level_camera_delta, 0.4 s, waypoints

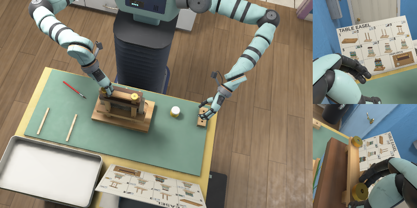R -116 990 495, -1 100 1, 68 1 -73, 35, tips 13 15 105, 20 63 105, 5 63 106. L 290 1090 455, -61 79 -6, 6 13 99, 34, tips 12 -16 104, 20 -62 105, 6 -63 105. Base. Camera 1312, 8 91 40, 100 -9 0

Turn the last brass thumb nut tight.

R500500499500397499499t500500500i500500500m500500500 L500500500500500500501t500500500i500501500m500500500 B500500500
